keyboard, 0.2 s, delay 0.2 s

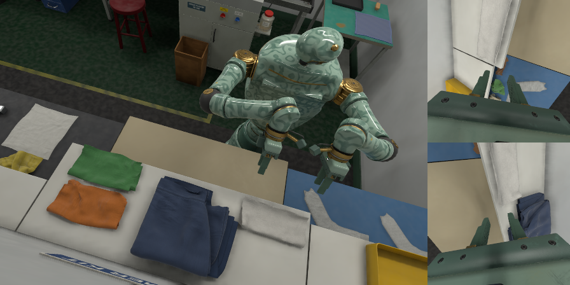R 241 737 295, -14 84 -52, -22 -54 -81, 40. L 440 739 234, -13 85 -51, 23 53 82, 39. Base. Camera 1198, 9 89 46, 99 -10 0

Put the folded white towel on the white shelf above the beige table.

esc
